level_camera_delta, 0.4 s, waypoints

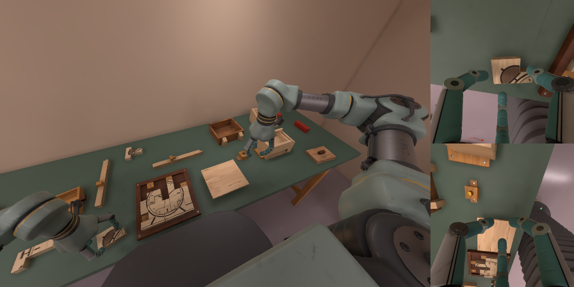R 170 435 403, 0 100 0, 2 0 -100, 39, tips 0 -25 146, 20 11 147, -30 17 147. L -379 559 112, 0 100 0, 44 0 90, 63, tips 0 56 147, 31 -18 147, -23 -13 147. Base. Camera 606, 0 70 72, 100 0 0

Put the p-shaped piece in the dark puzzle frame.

R500500499500500500499i499501501m500500500 L500525499501499500501t500500500i500500500m500500500 B500500500
